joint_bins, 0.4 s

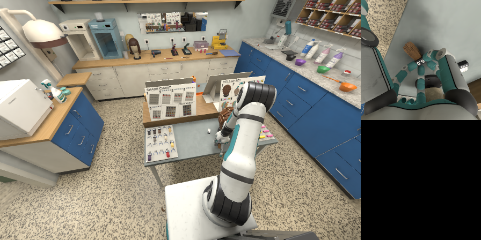R joints 32 46 113 6 14 -18, 480 -252 29, 11 -4 -99, 94 -33 12, 93, tips 0 -119 127, 17 -3 143, 13 18 146, -13 18 147, -17 -3 143. Torso joints 762. Base. Head -11 48. Camera 20 170 906, 65 -12 -75, -19 -98 0

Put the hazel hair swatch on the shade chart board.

97 113 132 114 138 165 151 128 128 128 128 128 128 128 128 128 128 128 128 128 128 128 128 128 128 128 128 128
